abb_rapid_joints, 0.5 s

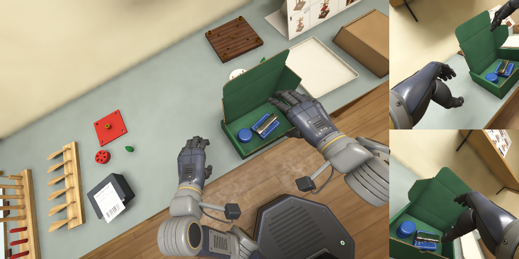R joints -7 55 -43 110 -18 -104 39, 523 -4 1001, 56 -6 -83, 83 0 56, 96, tips 15 -11 123, 21 103 125, 4 106 126, -13 102 122, -27 100 105. L joints 21 46 4 103 46 -102 -13, 538 231 965, 26 -35 -90, -87 32 -37, 60, tips 15 -10 124, 21 -84 125, 4 -85 125, -13 -87 122, -27 -85 109. Torso joints 441. Base. Camera 412 235 1484, 39 -2 -92, -45 -87 -18
T_ROB_R: MoveAbsJ [-6.7,55.0,-43.1,110.1,-17.8,-104.0,39.5], vmax, fine, tool0;
T_ROB_R: g_MoveTo 96.0;
T_ROB_R: Set_thumb [14.8,-11.4,123.3];
T_ROB_R: Set_index [21.3,102.9,125.1];
T_ROB_R: Set_middle [3.6,105.9,125.8];
T_ROB_R: Set_ring [-12.9,102.5,122.0];
T_ROB_R: Set_little [-27.4,100.0,104.6];
T_ROB_L: MoveAbsJ [21.3,46.5,4.4,102.7,46.0,-102.5,-13.2], vmax, fine, tool0;
T_ROB_L: g_MoveTo 60.0;
T_ROB_L: Set_thumb [14.9,-9.6,123.9];
T_ROB_L: Set_index [21.3,-83.8,125.1];
T_ROB_L: Set_middle [3.7,-85.5,124.9];
T_ROB_L: Set_ring [-12.6,-87.4,121.7];
T_ROB_L: Set_little [-27.4,-84.9,109.3];
Set_torso [440.8];
Set_base [0.0,0.0,0.0];

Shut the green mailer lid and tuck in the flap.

T_ROB_R: MoveAbsJ [-0.4,55.7,-47.6,104.0,-32.3,-87.3,46.8], vmax, fine, tool0;
T_ROB_R: Set_thumb [14.8,-12.5,123.4];
T_ROB_R: Set_index [21.3,105.9,123.9];
T_ROB_R: Set_middle [3.6,106.8,125.7];
T_ROB_R: Set_ring [-12.9,106.3,122.0];
T_ROB_R: Set_little [-28.0,103.3,102.5];
T_ROB_L: MoveAbsJ [17.0,51.1,3.1,97.7,46.5,-94.2,-16.8], vmax, fine, tool0;
T_ROB_L: g_MoveTo 46.8;
T_ROB_L: Set_thumb [15.0,-17.9,124.1];
T_ROB_L: Set_index [21.3,-77.3,125.1];
T_ROB_L: Set_middle [3.7,-79.8,124.9];
T_ROB_L: Set_ring [-12.6,-80.7,121.7];
T_ROB_L: Set_little [-27.3,-81.5,109.1];
Set_base [0.1,-0.1,0.0];
